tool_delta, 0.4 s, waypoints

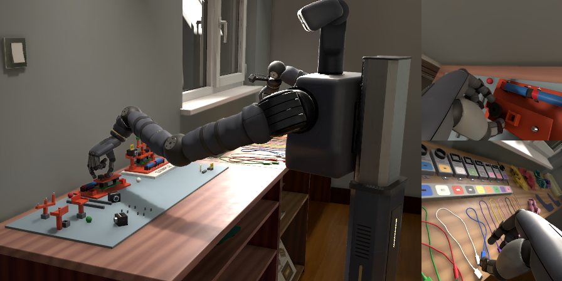R 243 340 2162, 8 100 4, -27 -1 96, 13, tips 15 27 124, 15 66 126, 7 44 74, -10 40 66, -22 39 60. L -362 476 1651, 0 100 0, 93 0 36, 18, tips 15 -24 124, 15 -70 125, 6 -43 74, -10 -40 66, -22 -39 60. Base. Camera 551, 0 21 98, 100 -2 0

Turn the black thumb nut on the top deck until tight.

R500500500500500500499t500500500i500500500m500500500r500500500l500500500 L500501500500500503493t500495500i500506500m500500500r500500500l500500500 B500500500
